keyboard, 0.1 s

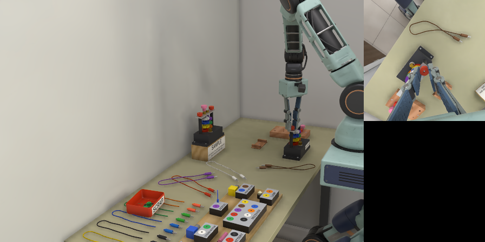R 408 554 1607, 0 100 1, -92 0 -39, 20. Base. Camera 1358, -1 31 95, 100 5 0

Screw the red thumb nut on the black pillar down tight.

> e10 x8
